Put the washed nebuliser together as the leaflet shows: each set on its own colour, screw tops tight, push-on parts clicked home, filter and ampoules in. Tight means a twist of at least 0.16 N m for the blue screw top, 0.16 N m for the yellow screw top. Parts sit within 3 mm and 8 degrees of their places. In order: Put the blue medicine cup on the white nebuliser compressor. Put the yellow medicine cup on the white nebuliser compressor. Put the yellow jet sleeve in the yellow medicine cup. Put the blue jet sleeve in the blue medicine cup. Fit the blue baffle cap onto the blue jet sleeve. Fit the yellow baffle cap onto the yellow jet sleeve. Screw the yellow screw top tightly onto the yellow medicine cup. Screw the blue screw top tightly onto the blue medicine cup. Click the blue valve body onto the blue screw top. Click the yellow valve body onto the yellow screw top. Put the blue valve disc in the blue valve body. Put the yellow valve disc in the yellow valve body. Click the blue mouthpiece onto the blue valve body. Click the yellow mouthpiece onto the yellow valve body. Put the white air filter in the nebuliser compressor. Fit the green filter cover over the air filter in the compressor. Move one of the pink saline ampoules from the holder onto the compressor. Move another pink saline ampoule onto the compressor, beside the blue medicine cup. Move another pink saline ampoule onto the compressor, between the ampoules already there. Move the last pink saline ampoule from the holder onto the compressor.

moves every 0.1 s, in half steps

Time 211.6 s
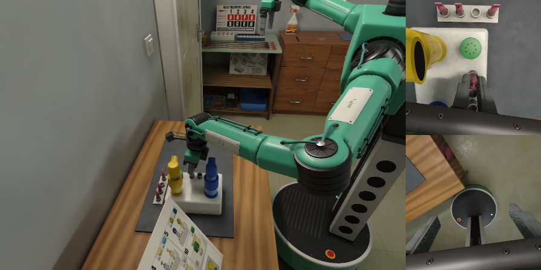C539 R566580533500600500549500587110e626553600 L483668402483598505525500597012e556593335

hold
L504500499
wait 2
L504500499500500500507
hold
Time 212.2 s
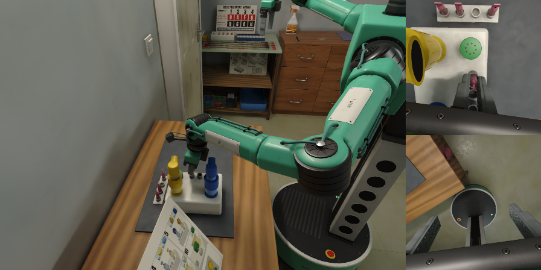C539 R567580533500600500549500587110e626553600 L483668402483598505525500597018e556593335

hold
hold
L500486502
L502468502
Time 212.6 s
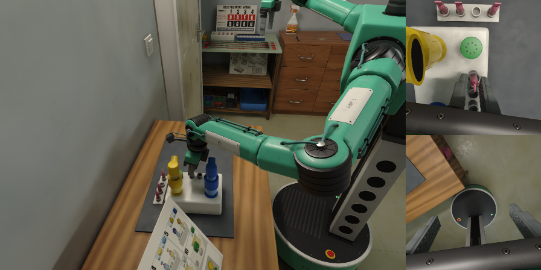C539 R567580533500600500549500587110e626553600 L483668402483598505525500597019e556593335

L502458502
L504464499
L488466512499492496500
L458462531496478490500
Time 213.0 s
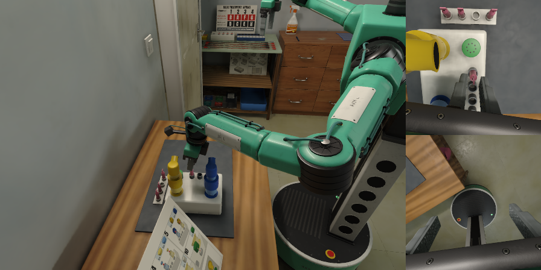C539 R567580533500600500549500587110e626553600 L483661402483598504524500597019e556592335

L429464541498464484500
L413472538499450480500e421540601
L412482518500442476500
L419492486502438475500
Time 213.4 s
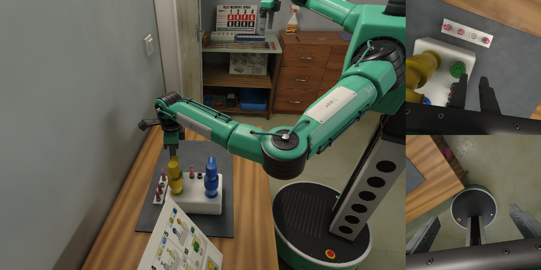C539 R566581534500600500549500587110e626553600 L467655409495600501494499600019e541600354

L436512453503440477500
L452534426505444481500
L467554420506454485500
L479568430505466491500
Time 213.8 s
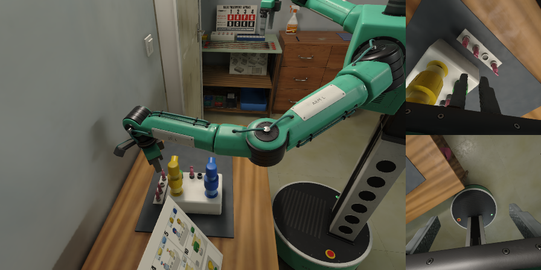C539 R567580533500600500549500587110e626553600 L453659399512599506453500589019e535602366

L491566455503480495500
L498552476502490498500
L502532490
L503514495
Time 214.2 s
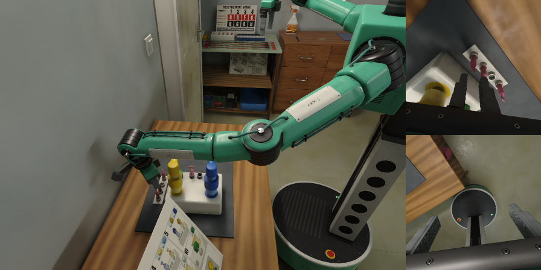C539 R566580534500600500549500587110e626553600 L451673390515598511442500582019e534606370

L504504497
L504502499
L504502499
hold
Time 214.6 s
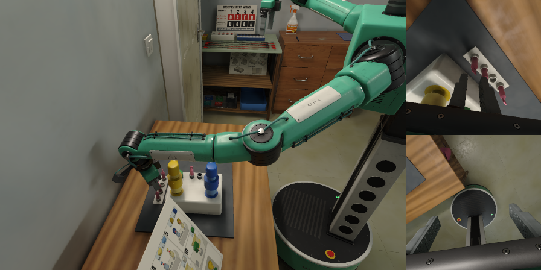C539 R567580533500600500549500587110e626553600 L451674390515598510442500582019e534607370

L502500502
hold
hold
hold
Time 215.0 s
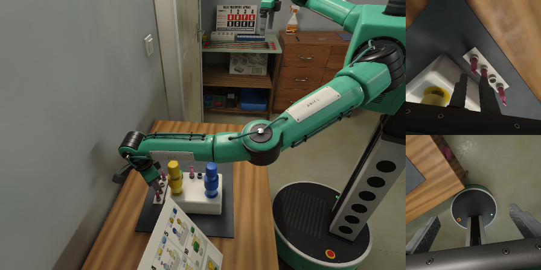C539 R567580533500600500549500587110e626553600 L451674390515598510442500582019e534607370

L504518499498498500500
L504538499
L504540501
L502530502
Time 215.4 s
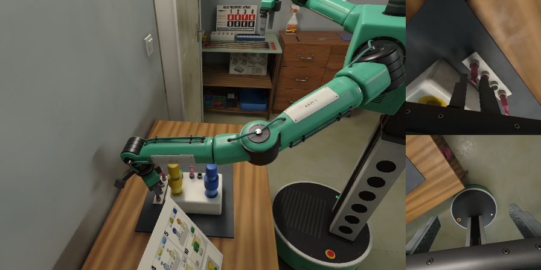C539 R567580533500600500549500587110e626553600 L451681390515598510442501581019e534609373

L504522501500500502500
L504514499
L504508499
L504504501500500500491
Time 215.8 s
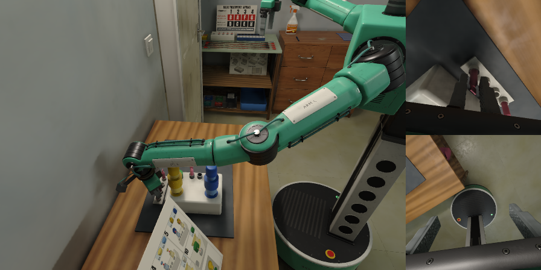C539 R567580533500600500549500587110e626553600 L451685390514599510441500581019e534611375

hold
hold
hold
L504492501500500500497
L504474501
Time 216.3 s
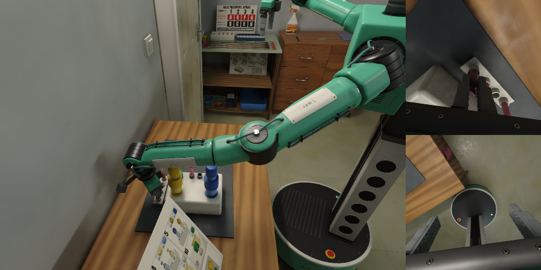C539 R567580533500600500549500587110e626553600 L451685390514598510442500581012e534611375

L504448501e499478482
L507414509500506502500e501466467
L514392522500516500500e502462471
L527388540500530500500
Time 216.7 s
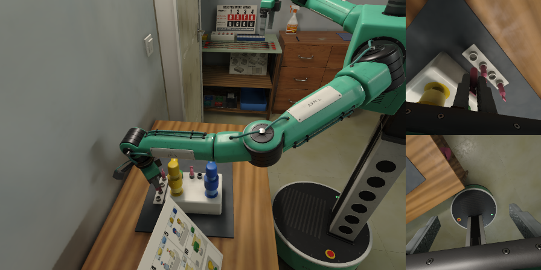C539 R566580533500600500549500587110e626553600 L451673391514599509444500583012e535605367

L537398555500542500500
L550414561500554500500
L558428562500562498500
L565446551500566498500
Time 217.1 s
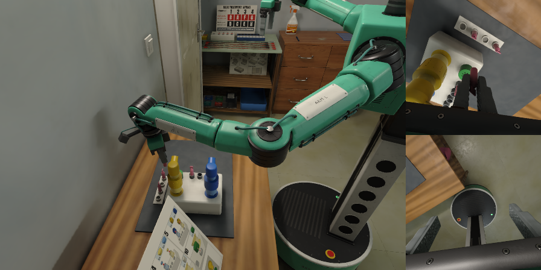C539 R567580534500600500549500587110e626553600 L461651404516599503480501598012e536600362

L567460540500568498500
L571474525502568498500e512490476
L573484513502568498500e515486469
L576494496500568498500
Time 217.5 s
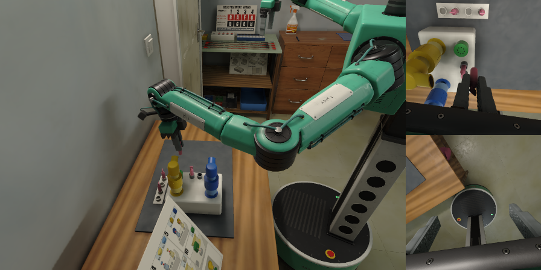C539 R567580533500600500549500587110e626553600 L476645410516599494530501595012e539597355

L579506486500568500500
L581520473500566500500
L580534465500562498500
L564546466502548498500
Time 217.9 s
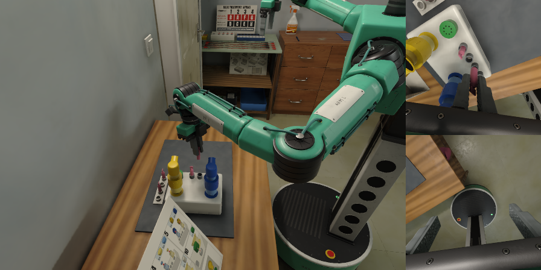C539 R567580533500600500549500587110e626553600 L492649405511598487571501570012e548594343

L544552473502534498500
L526542484500518498500
L513526494500508500500
L506512499
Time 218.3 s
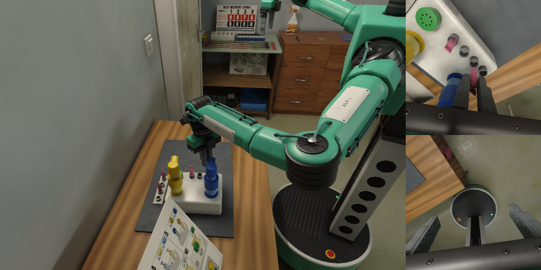C539 R566580533500600500549500587110e626553600 L498659401510598485582500557012e552593339

L504506499
L502502500
L502500500
L502500502
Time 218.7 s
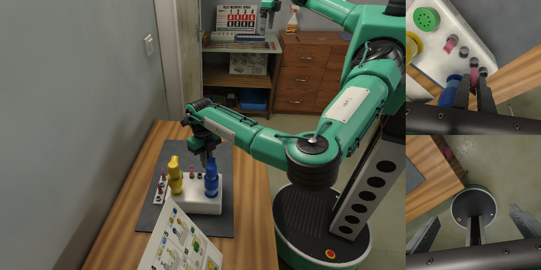C539 R567580533500600500549500587110e626553600 L498660401510598486582500557012e553593339

hold
hold
L502498500
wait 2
L504506499
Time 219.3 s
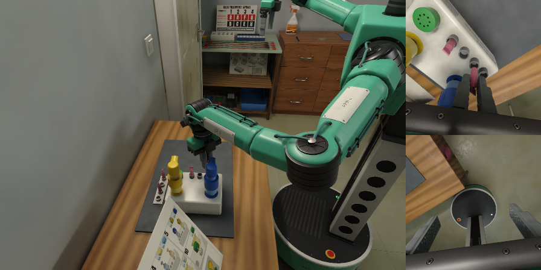C539 R567580533500600500549500587110e626553600 L498660401510598486582500557012e552593339

L504514499
L504518499
L504516499
L504518499
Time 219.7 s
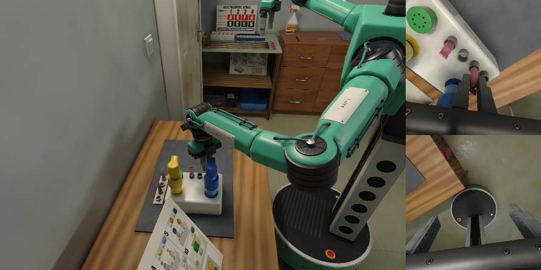C539 R567580533500600500549500587110e626553600 L498664401510598486582500557012e553594339

L504518501
L502518502
L502512500
L502506500
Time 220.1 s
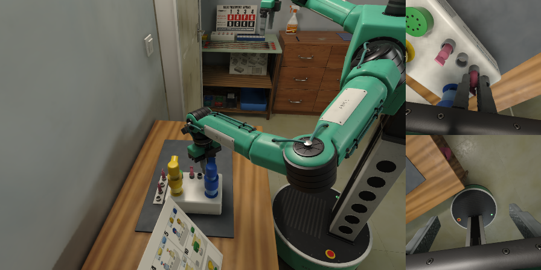C539 R567580533500600500549500587110e626553600 L498668401510598486582500557012e552596340

hold
hold
hold
L504498499500500500507
hold
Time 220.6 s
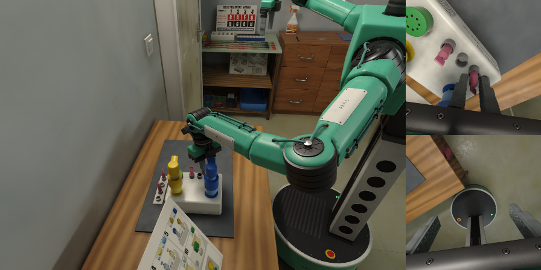C539 R567580533500600500549500587110e626553600 L498668401510598486582500557019e552596340

hold
L502498502
L502484502
L502460502
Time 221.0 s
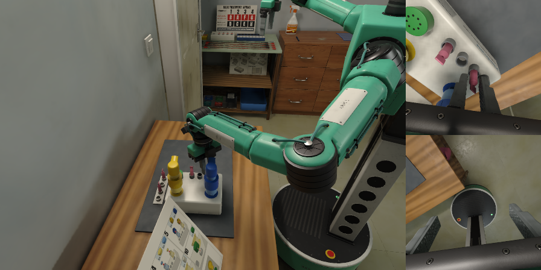C539 R567580533500600500549500587110e626553600 L498667401510598486582500557019e552596339

L502446502
L502450502
L485460506502510500500
L454466515504528501500
